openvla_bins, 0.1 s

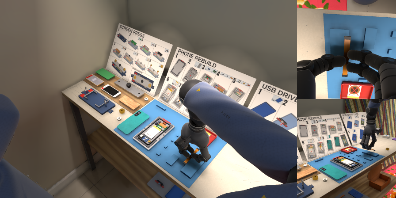R 175 232 961, 1 75 66, -73 -45 52, 1, tips 0 -13 158, 15 11 159, -15 11 159. Camera 860, -1 -75 -66

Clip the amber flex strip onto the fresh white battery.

116 120 137 128 128 128 1 128 128 128 128 128 128 128 128 128
